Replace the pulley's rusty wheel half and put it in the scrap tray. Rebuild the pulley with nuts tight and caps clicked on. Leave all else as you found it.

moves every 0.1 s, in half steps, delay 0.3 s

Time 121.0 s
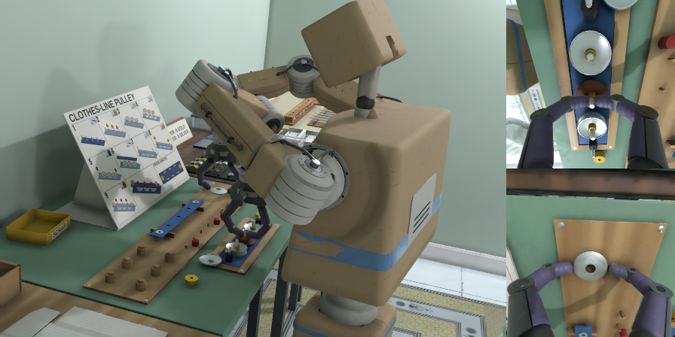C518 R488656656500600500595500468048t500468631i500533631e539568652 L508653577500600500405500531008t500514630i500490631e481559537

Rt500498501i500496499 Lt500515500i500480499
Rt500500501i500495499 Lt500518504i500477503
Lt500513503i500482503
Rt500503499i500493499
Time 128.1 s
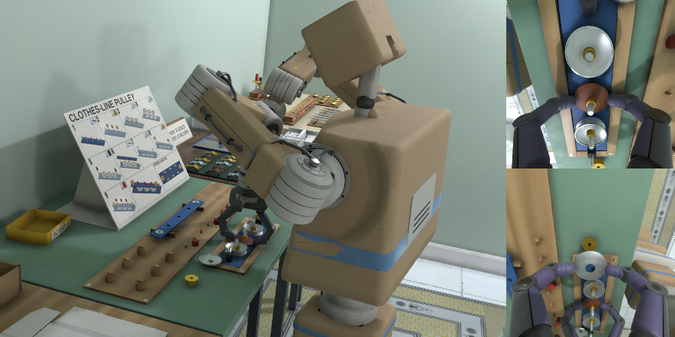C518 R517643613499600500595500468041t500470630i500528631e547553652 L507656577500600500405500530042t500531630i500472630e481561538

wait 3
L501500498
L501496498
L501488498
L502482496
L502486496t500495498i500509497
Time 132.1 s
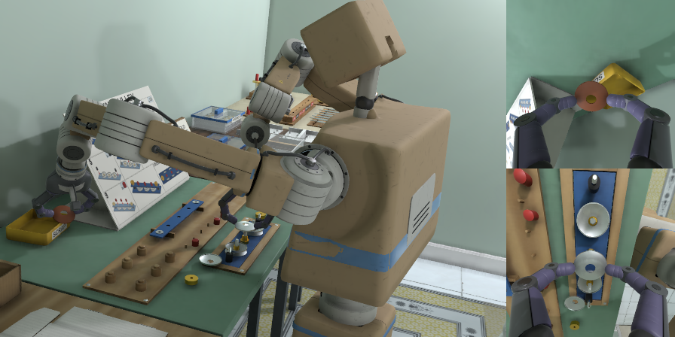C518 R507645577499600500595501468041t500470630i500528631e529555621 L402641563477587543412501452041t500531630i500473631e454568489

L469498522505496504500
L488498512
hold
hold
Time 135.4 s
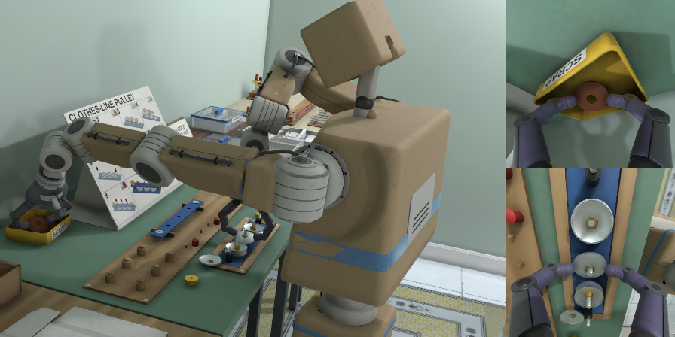C518 R507654577500600500595500467041t500469630i500527630e527560621 L387653572469589533426500432042t500531631i500473631e463589523

Li500496503
Lt500499501
L505492498t500499500
L505478498e495478496
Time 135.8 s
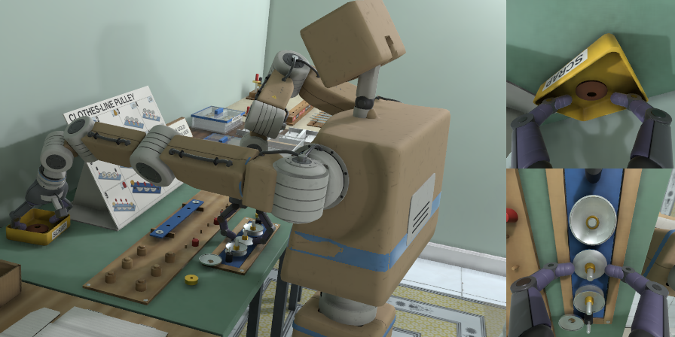C518 R507656577500600500595500467041t500469630i500527630e526562621 L387653572469589533427500432056t500537635i500464636e463589524

L509462495e496462490
L514446493500502500500e495452491
L528454486499502497500e489438469
L551472478497504497500e471432435
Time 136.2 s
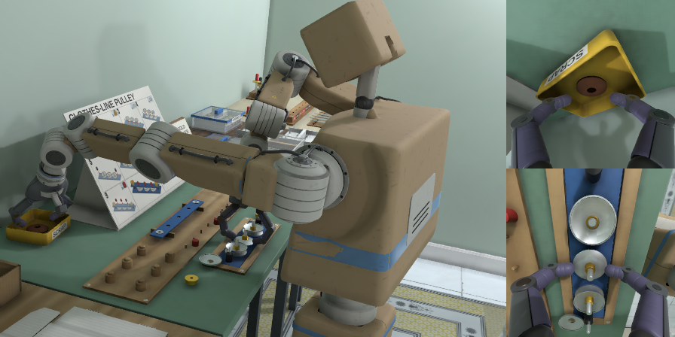C518 R507656577500600500595500467041t500469630i500527630e526562621 L387650573469589533427500432055t500536635i500464636e463587523

L566484472497508497500
L586490467495512496500
L599496462493512495500
L605498458492514492500
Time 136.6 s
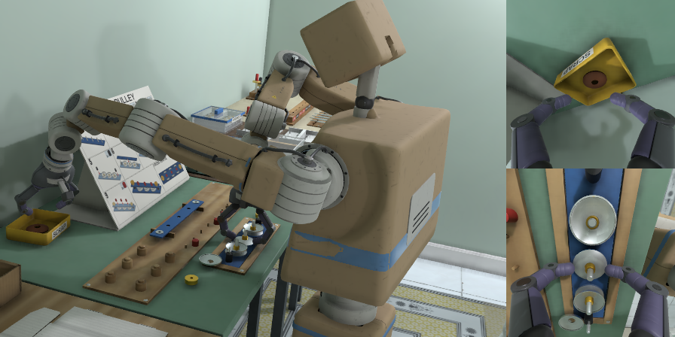C518 R507656577500600500595500467041t500469630i500527630e526562621 L393642570470590533426500433055t500536635i500464636e460574515

L605502458492514492500
L602506465491518492500e502480460
L596506474489526491500e506478476
L590508482487530490500
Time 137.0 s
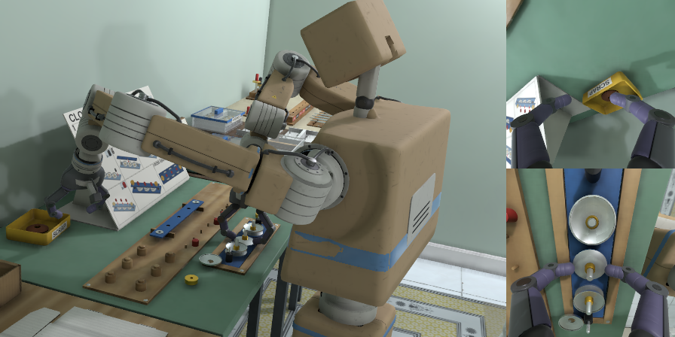C518 R507656577500600500595500467041t500469630i500527630e526562621 L413640562475592532420499440055t500536635i500464636e455567493

L590508484485532489500
L587508485484534491500
L590508488484534491500
L589508490485534494500
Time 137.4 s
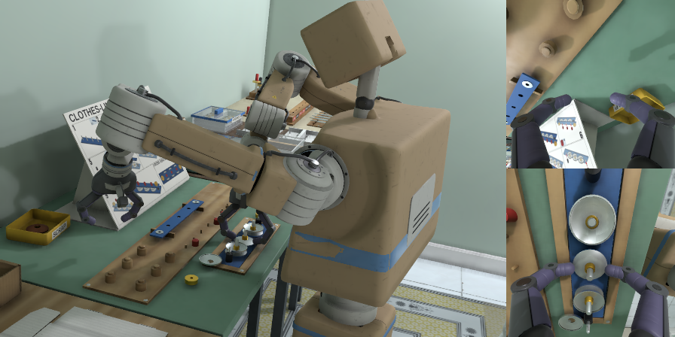C518 R507656577500600500595500467041t500470630i500527630e526562621 L433640556485595529410498457055t500536635i500464636e456563485

L588506488485534494500
L586506487485534496500e509480525
L587506489484534497500e510478533
L585504489486534498500e511482535
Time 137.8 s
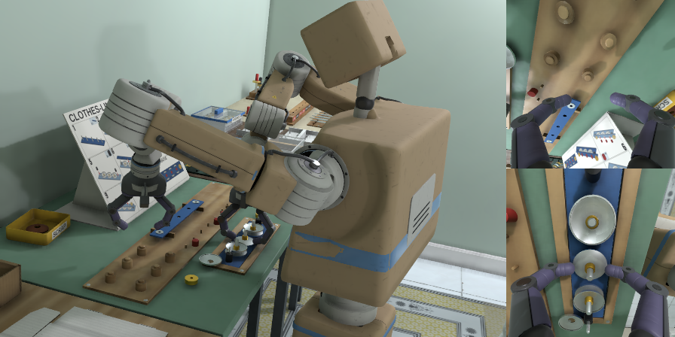C518 R507656577500600500595500467041t500470630i500527630e526562621 L452641554495598521402499481055t500536635i500464636e457560487

L585504489486534498500e512484538
L587504489485534500500e515482546
L586504491487532501500e521482552
L574504490488528502500
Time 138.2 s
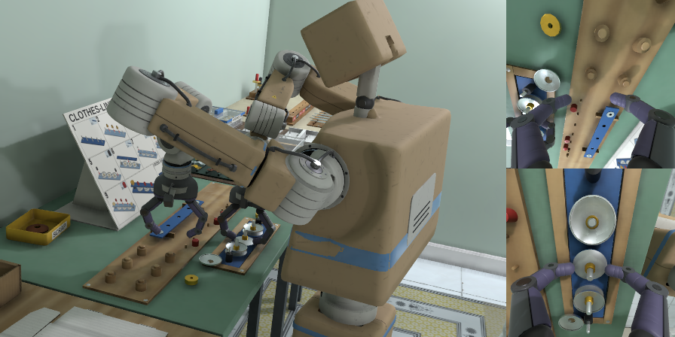C518 R507656577500600500595500467041t500470630i500528630e526562621 L470642551500599511400499507055t500536635i500464636e459556493

L556504491491522501500
L531504494494512499500
L512502498498504499500
hold
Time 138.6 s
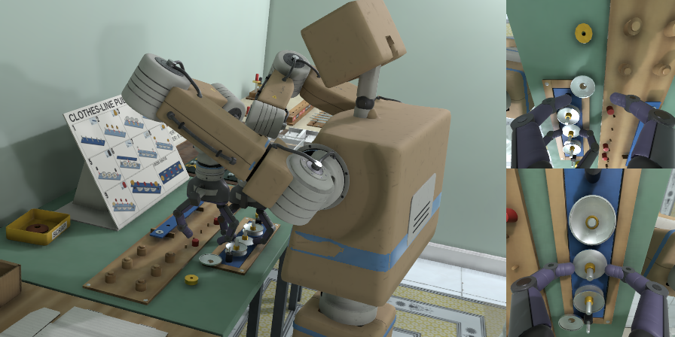C518 R507656577500600500595500467041t500470630i500527630e526562621 L486642548500600502404499529055t500536635i500464636e463553503

hold
hold
hold
L502502501
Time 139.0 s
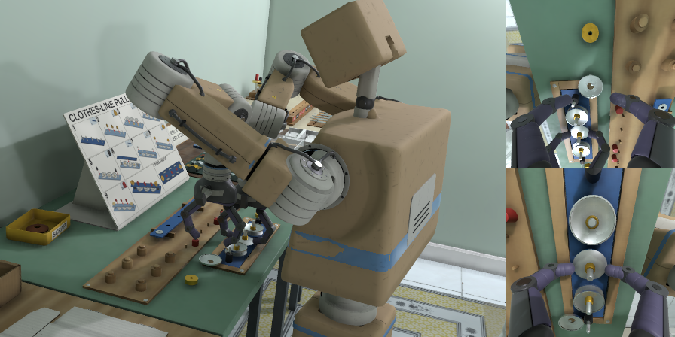C518 R507656577500600500595500467041t500470630i500527630e526562621 L489643548500600500405500532055t500536635i500464636e464552506

L499502502
hold
L500502500
hold
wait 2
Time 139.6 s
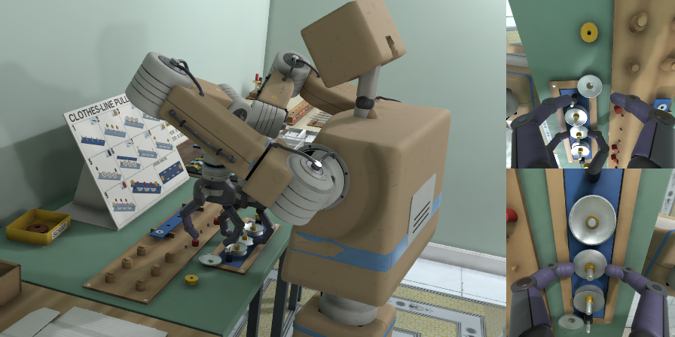C518 R507656577500600500595500467041t500470630i500527630e526562621 L488643548500600500405500532055t500536635i500464636e464552506

Lt500506505i500494505
Lt500519511i500481511
Lt500527511i500470511
Lt500528506i500472506
Lt500520501i500481501
Lt500510499i500491499
hold
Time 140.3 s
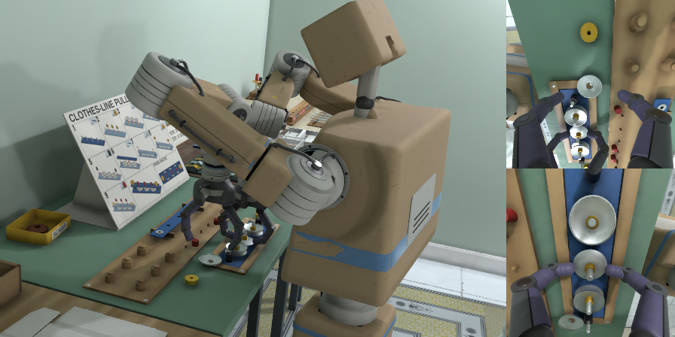C518 R507656577500600500595500467041t500470630i500527630e526562621 L488643548500600500405500532093t500555646i500445646e464552505

hold
Rt500505498i500493498 L503502499500504500500t500494500i500507500
R502504501500498500500t500501500i500498500 L502502501500512500500t500488500i500512500
Rt500499500i500501500 L502502501500520500500t500489500i500511500
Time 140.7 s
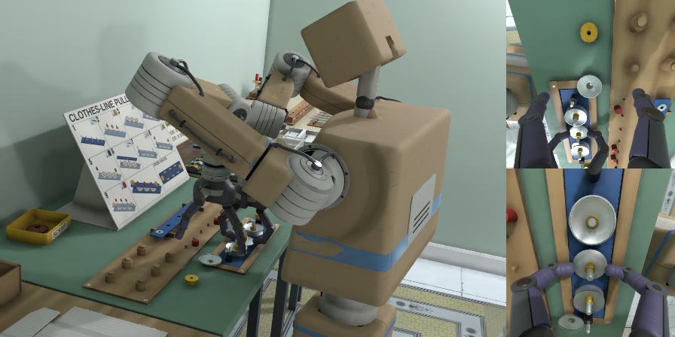C518 R507656577500600500595500467041t500470630i500527630e526562621 L488643548500600500405500532126t500574646i500426647e464552506

Rt500496500i500504500 L503502499500524500500t500491499i500510499
Rt500494503i500506503 L503504499500528500500t500494499i500511499
R503502499t500494505i500509507 L502504501499528502500t500495500i500511500
Rt500497504i500506506 L502502501499528502500t500494500i500512500
